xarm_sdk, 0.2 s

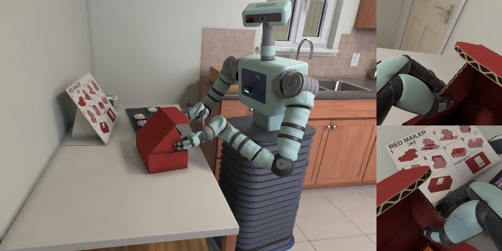R 519 -115 912, 86 39 -35, 42 -91 2, 16, tips 13 26 104, 18 56 105, 4 54 105. L 518 116 911, 85 -40 -35, -43 -90 0, 0, tips 14 -32 104, 18 -44 105, 4 -44 105. Base. Camera 860 999 1359, -38 -85 -36, -92 39 5
right.set_servo_cartesian([518.9, -114.7, 911.9, 177.0, -69.8, 27.5])
right.set_gripper_position(170)
right.move_thumb(13.2, 26.5, 104.4)
right.move_index(17.6, 56.0, 105.2)
right.move_middle(4.0, 54.5, 105.5)
left.set_servo_cartesian([517.8, 115.8, 910.7, -179.3, -69.4, -25.9])
left.set_gripper_position(0)
left.move_thumb(14.4, -32.3, 104.0)
left.move_index(17.6, -44.1, 104.8)
left.move_middle(4.2, -43.9, 104.9)
base.move(0.0, 0.0, 0.0)

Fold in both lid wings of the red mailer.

right.set_servo_cartesian([519.1, -114.5, 911.7, 177.0, -69.7, 27.5])
right.set_gripper_position(249)
right.move_thumb(13.2, 21.5, 104.4)
right.move_index(17.6, 57.0, 105.2)
right.move_middle(4.0, 56.7, 105.5)
left.set_servo_cartesian([517.7, 114.4, 908.4, -180.4, -69.1, -25.8])
left.move_thumb(13.8, -50.1, 97.0)
left.move_index(16.6, -33.0, 100.0)
left.move_middle(4.2, -37.0, 101.4)
base.move(0.1, -0.1, 0.0)
